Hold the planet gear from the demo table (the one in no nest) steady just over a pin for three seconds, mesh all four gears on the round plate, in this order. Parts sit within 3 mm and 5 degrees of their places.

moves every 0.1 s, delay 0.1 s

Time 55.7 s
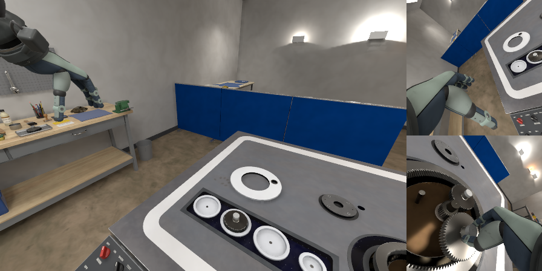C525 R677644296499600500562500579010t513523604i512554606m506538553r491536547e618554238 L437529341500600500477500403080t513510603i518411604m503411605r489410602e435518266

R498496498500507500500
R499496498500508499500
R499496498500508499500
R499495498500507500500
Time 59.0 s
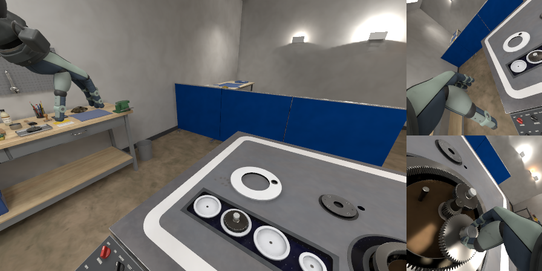C525 R677646296500600501558500581014t513520605i512556606m506538553r491536547e620556239 L438529341500600500477500403080t513510603i518411604m503411605r489410602e436518266

R493475501500499500500t500498499i500504499e494485494
R478475509500497500500t500494500i500507499m500499503r500499503
R464481518499494500500i500507500m500499505r500499504
R454489524499492500500t499497500m500499506r500499505
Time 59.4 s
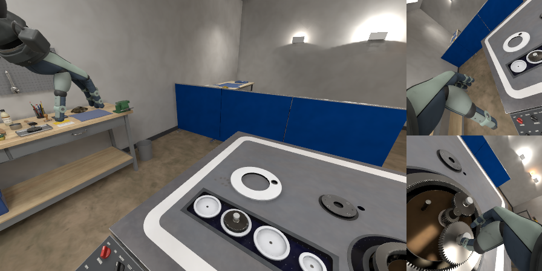C525 R670637301500600500554500584021t513515604i512562605m506537556r491535550e616548238 L438529341500600500477500403080t513510603i518411604m503411605r489410602e436518267

R450496527500491500500m500500505r500499505
R448500527500491500500m500500504r500499504
R448500527500491500500
R448500527500491500500t500500501m500500502
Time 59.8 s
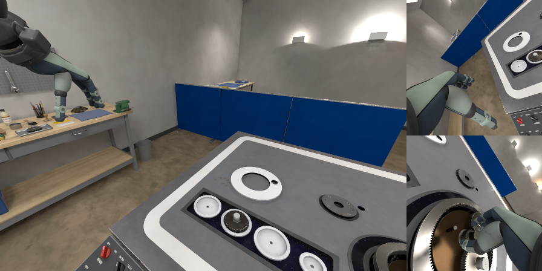C525 R650637312500600500543500590023t512515604i512564606m506536561r491534555e610542244 L438529341500600500477500403080t513510603i518411604m503411605r489410602e436518266

R449499527500491500500
R450499527500491500500
R449499527500491501500
R449500527500491501500e485498520
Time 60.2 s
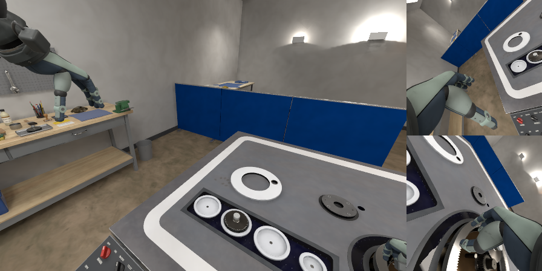C525 R629637324500600500531500595023t512515605i512564606m506536562r491534555e603539252 L438529341500600500477500403080t513510603i518411604m503411605r489410602e437518266

R449500527500491500500e484499521
R449499527501491500500
R449500527500491500500
R448500527500491500500
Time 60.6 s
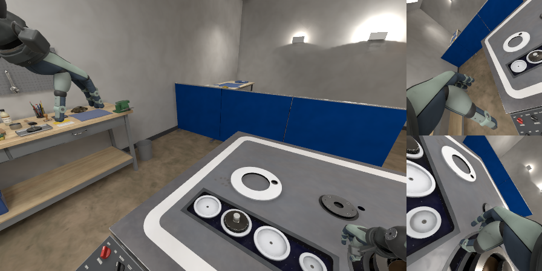C525 R608637335500600500519500598023t512515605i512564606m506536562r491534555e595539261 L438529341500600500477500403080t513510603i518411604m503411605r489410602e437518266

R449499527500491500500
R449499527501491500500
R450499527501491500500
R450499527500491501500
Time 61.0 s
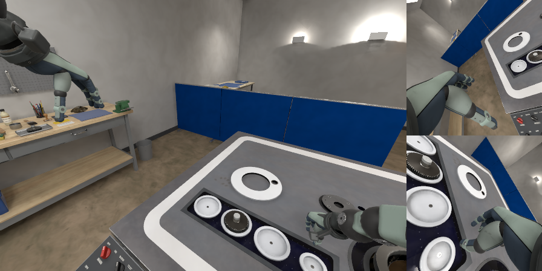C525 R587637347501600500506500600023t512515605i512564606m506536562r491534555e585540270 L438529341500600500477500403080t513510603i518411604m503411605r489410602e437517266

R450500527500491501500
R449500527500491500500
R449500527500491500500
R450499526501491500500
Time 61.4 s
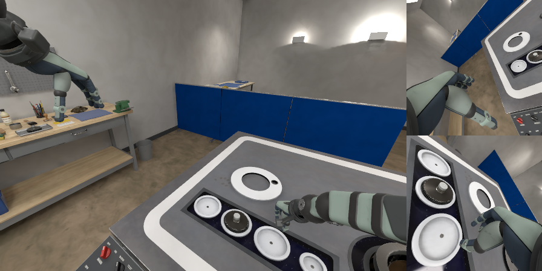C525 R566637358500600499493501600023t512515605i512564606m506536562r491534555e574544278 L438529341500600500477500403080t513510603i518411604m503411605r489410602e437517266

R450499526501492500500
R449499526500491500500
R452502525500491500500
R459509522501493500500
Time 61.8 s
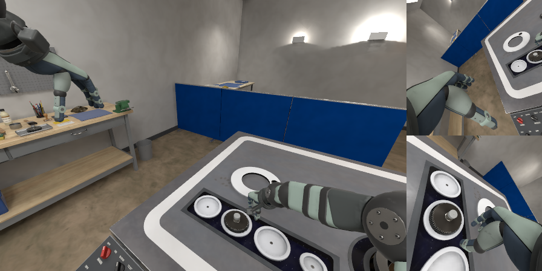C525 R546637370501600499480501598023t512515605i512564606m506536562r491534555e562552286 L438529341500600500477500403080t513510603i518411604m503411605r489410602e437517266

R470516516501495501500
R484520507
R496519501
R502511499
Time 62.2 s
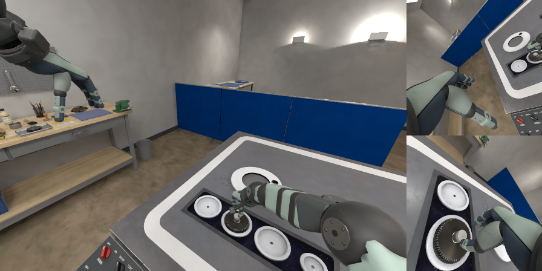C525 R537645374500600500476500597023t512515605i512564606m506536562r491534555e558561290 L438529341500600500477500403080t513510603i518411604m503411605r489410602e437517266

hold
R501499498
hold
R501501499
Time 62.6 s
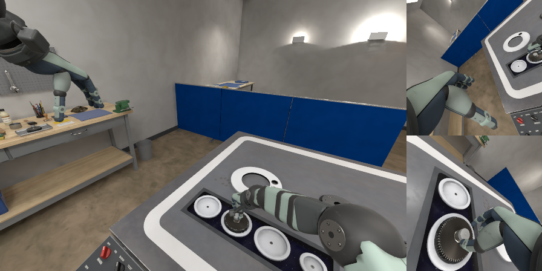C525 R537646374500600500476500597023t512515605i512564606m506536562r491534555e558562290 L438529341500600500477500403080t513510603i518411604m503411605r489410602e437517266

R502506499
R503512499
R503515499500499500500
R502515500
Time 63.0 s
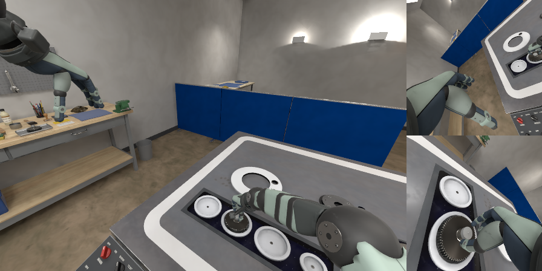C525 R538650375500600500476500597023t512515605i512564606m506536562r491534555e558565291 L438529341500600500477500403080t513510603i518411604m503411605r489410602e437517266

R501512499
R500508498
hold
R501500499
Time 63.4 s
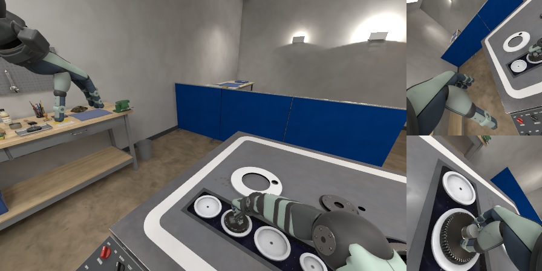C525 R538654375500600500475500597023t512515605i512564606m506536562r491534555e558567292 L438529341500600500477500403080t513510603i518411604m503411605r489410602e437517266

hold
hold
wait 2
R502500498i500500499
R504501498
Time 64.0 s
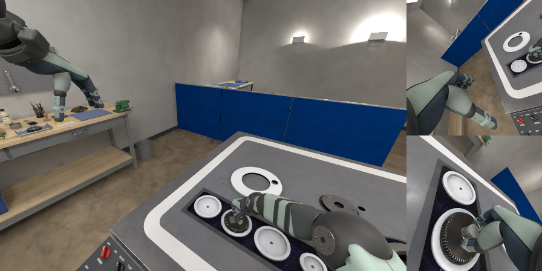C525 R538654375500600500475500597023t512515605i512564605m506536562r491534555e558568292 L438529341500600500477500403080t513510603i518411604m503411605r489410602e437517266

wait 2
Rt499500499
hold
Rt499502500i500500501
R500499498t499504500i500496500
R500498497
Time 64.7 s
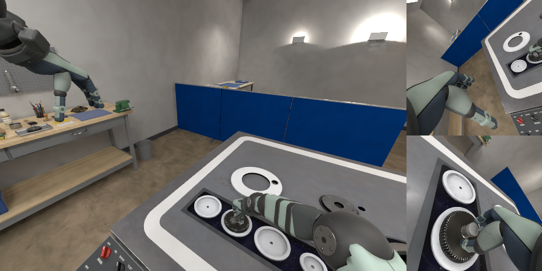C525 R539654375500600500475500597021t513516604i512563605m506536562r491534555e558568292 L438529341500600500477500403080t513510603i518411604m503411605r489410602e437517266

Rt500504500i500495500
R500498499t500504500i500496500
R500498499t500504500i500496500
Rt500504500i500495500
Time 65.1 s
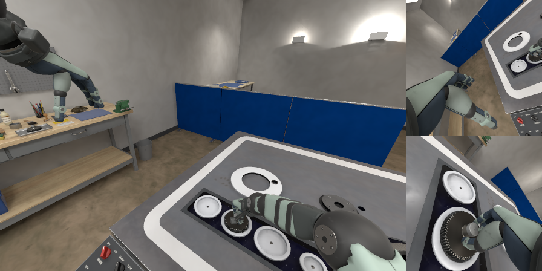C525 R539654374500600500475500597014t512521604i512558605m506536562r491534555e558567292 L438529341500600500477500403080t513510603i518411604m503411605r489410602e437517266

Rt500504500i500501500
Rt500499500i500499500
Rt501510497i502487497m500500499r500500499
Rt502521492i504476491m500500497r500500498
Rt503529488i505470487
Rm500500497r500500498
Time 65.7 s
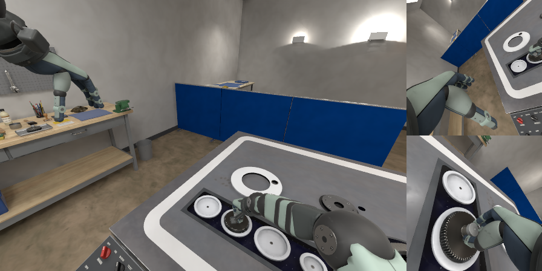C525 R539654374500600500475500597009t512525604i513556605m506537560r491534553e558567292 L438529341500600500477500403080t513510603i518411604m503411605r489410602e437517266

Rt504528488m500500497r500500498
Rr500500498
Ri504471487m500500497r500500498
Rt502516495i502483495m500500499r500500499
Rt500501500i500498500m500500501r500500501
Rt500499500i500501500m500500502
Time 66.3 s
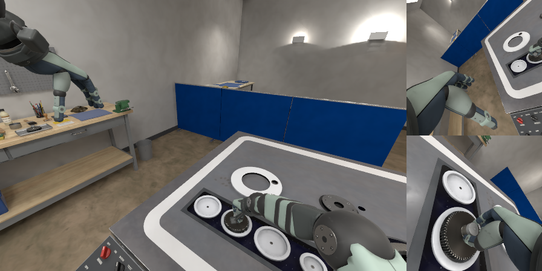C525 R539654374500600500476500597009t512525604i514557605m506537556r491534551e558567292 L438529341500600500477500403080t513510603i518411604m503411605r489410602e437517266

hold
Rt500500499
Rt500499500i501500500
Rt501498500i501502500
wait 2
Rt500498500i499500500m500500502r500500502
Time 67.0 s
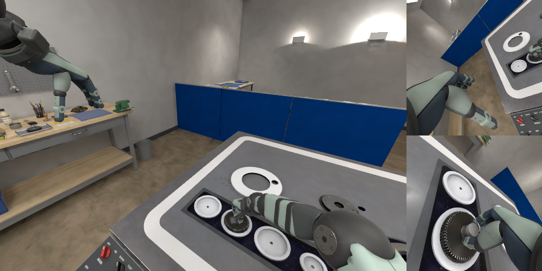C525 R539654374500600500475500597015t513521604i514560606m506537558r491534552e558567292 L438529341500600500477500403080t513510603i518411604m503411605r489410602e437517266

Ri499499500m500500503
Ri499499500m500500503r500500503
Rm499500502
Rt500503501i499497500m499500502
R500498498t500504501i499495500
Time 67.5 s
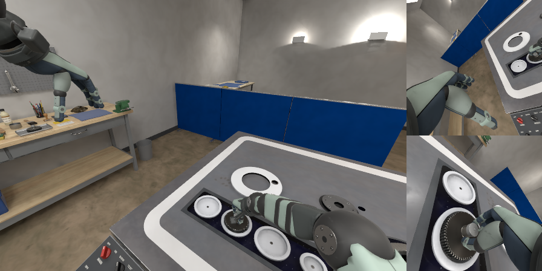C525 R539654374500600500475500597015t513520604i513559606m505536561r491534555e558567292 L438529341500600500477500403080t513510603i518411604m503411605r489410602e437517266

R499497498t500505500i500494500m500500501
Rt500506500i500499500
Rt500505498i501493498
Rt502517495i503481494m500500498r500500498
Rt503526489i505471488m500500497
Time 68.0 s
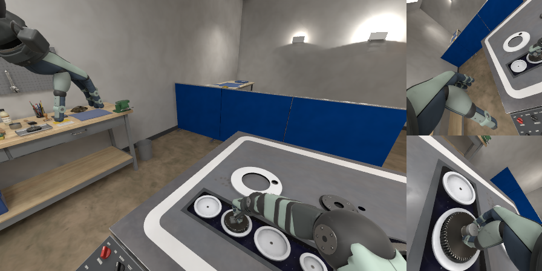C525 R538654374500600500475500597009t513524604i513556606m505536560r491534554e558567291 L438529341500600500477500403080t513510603i518411604m503411605r489410602e437517266

Rt504530487i506468485r500500497
Rm500500497
R500497498r500500498
R501495498m500500497r500500498
R501493498r500500498
R501489499
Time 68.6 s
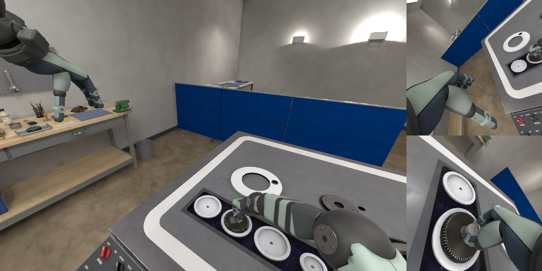C525 R538653374500600500475500597009t513525604i512556606m505536557r491534551e558566291 L438529341500600500477500403080t513510603i518411604m503411605r489410602e437517265

R501484499m500500498r500501498
R501478499
R500474498
R501468498m500501498r500501498
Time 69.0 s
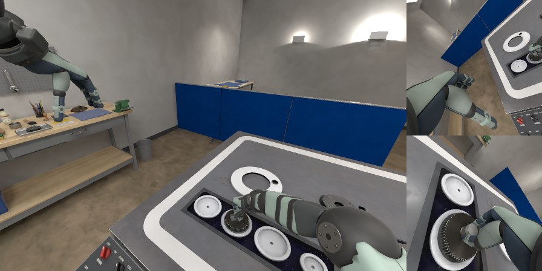C525 R538649374500600500475500597009t513524605i512556605m505536555r491535549e558562290 L438529341500600500477500403080t513510603i518411604m503411605r489410602e437517265

R506463496501502500500
R513462493500503500500
R529472484500506500500
R543484476500509500500
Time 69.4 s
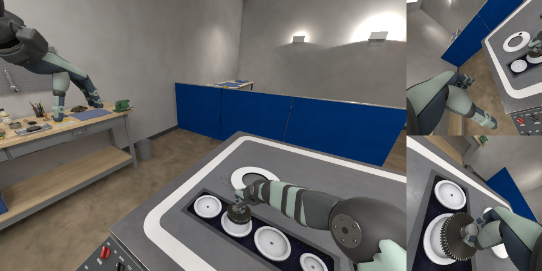C525 R541636372500600500478500598010t513524605i512556605m505537553r491535547e561552285 L438529341500600500477500403080t513510603i518411604m503411605r489410602e437517265

R553493471500511500500
R553495471500511500500
R554496471500512500500e530488484
R552496470500512500500
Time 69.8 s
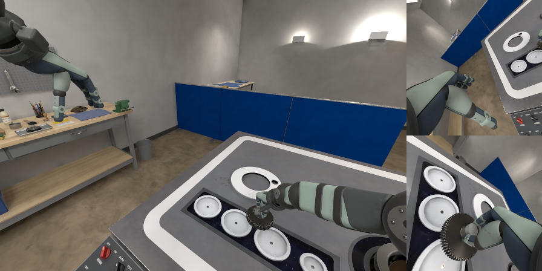C525 R562635361500600500493500600010t514524605i512556605m505537553r491535547e572544278 L438529341500600500477500403080t513510603i518411604m503411605r489410602e436518265

R552495471500511500500
R551494471500511499500
R552495471500511499500
R552495471500511500500t502530486r500501500
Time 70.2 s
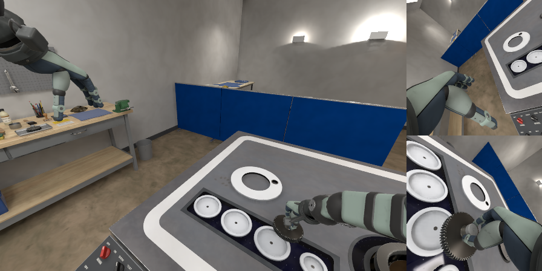C525 R583634350500600500510500600010t514524605i512556605m505537553r491535547e583539270 L438529341500600500477500403080t513510603i518411604m503411605r489410602e436517265

R552496471500511500500
R552495471500512500500
R551495470500512500500
R551494471500511500500
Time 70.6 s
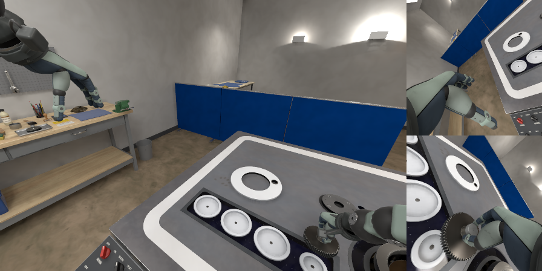C525 R605635338500600500526500596010t513524605i512556605m505537553r491536547e593538261 L438529341500600500477500403080t513510603i518411604m503411605r489410602e436517265

R550495471500511499500
R552495471500511499500
R550495471500511499500
R550494472500511500500
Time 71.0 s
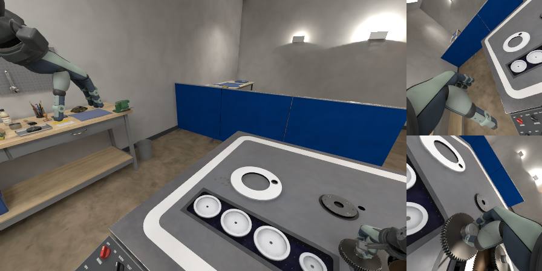C525 R626635327500600500541500591010t513524604i512556605m505537553r491536547e601538253 L438529341500600500477500403080t513510603i518411604m503411605r489410602e436518266

R547494473500511500500
R543495475500510499500
R536495478500508499500
R529495483501507499500
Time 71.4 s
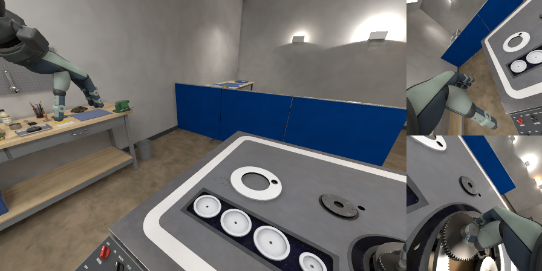C525 R646635316500600499554501584010t513524604i512556605m505537553r491536547e606541247 L438528341500600500477500403080t513510603i518411604m503411605r489410602e435518266

R517499489
R507504494500502500500
R501503497
hold
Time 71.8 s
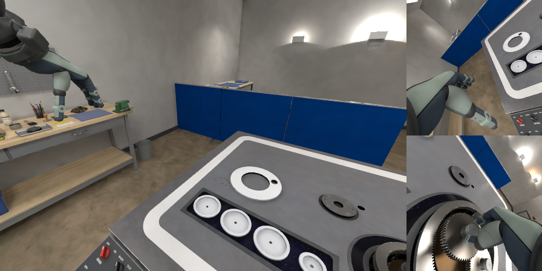C525 R653637313499600500559501581010t513524604i512556605m505537553r491536547e609543246 L438529341500600500477500403080t513510603i518411604m503411605r489410602e435518266

hold
hold
hold
R498495499
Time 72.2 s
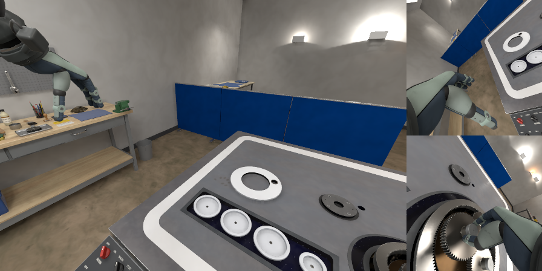C525 R653638313500600500559500581010t513524604i512556605m505537553r491536547e609543246 L438529341500600500477500403080t513510603i518411604m503411605r489410602e436518266

R497495499
R496495500
R496494499
R496494499
